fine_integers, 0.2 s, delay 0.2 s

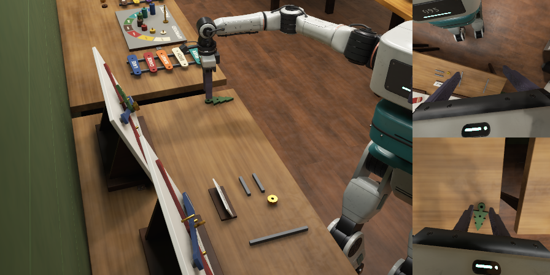R 247 -725 50, 0 0 -100, -56 -83 0, 47. L 350 130 434, 0 0 -100, 0 100 0, 128. Base. Camera 1249 396 997, -52 -59 -61, -74 68 -3
24666,-72485,4996,30019,-9239,-20,4671,34976,13002,43366,16,-31414,13,12800,0,0,0

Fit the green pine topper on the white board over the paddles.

24646,-72596,2517,30017,-9239,-13,4671,34974,13000,43366,15,-31414,12,12800,-3,3,1
